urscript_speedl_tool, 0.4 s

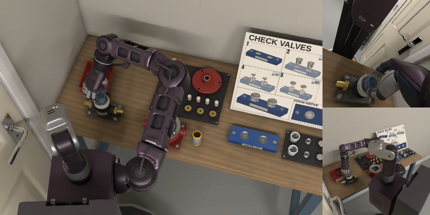R -273 1315 833, 0 100 0, -62 0 -79, 39, tips 13 16 104, 18 67 105, 3 68 105, -11 61 102, -23 62 92. Base. Camera 1425, -4 86 51, 100 4 0

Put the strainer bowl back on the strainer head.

speedl(in_tool([0.000, -0.001, 0.026, 0.00, 0.00, 0.00]), a=5)
rq_move(179)
set_thumb([0.000, 0.000, 0.000])
set_index([0.000, 0.000, 0.000])
set_middle([0.000, 0.000, 0.000])
set_ring([0.000, 0.000, 0.000])
set_little([0.000, 0.000, 0.000])
set_base([0.000, 0.000, 0.000])
